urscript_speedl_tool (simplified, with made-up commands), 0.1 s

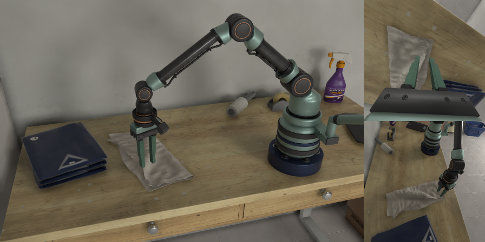R -108 639 875, -1 100 0, -81 -1 -59, 25. Camera 718, 0 50 87, 100 1 0

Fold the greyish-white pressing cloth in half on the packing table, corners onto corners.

speedl(in_tool([-0.124, -0.019, -0.050, -0.07, -0.05, -0.53]), a=5)
rq_move(174)
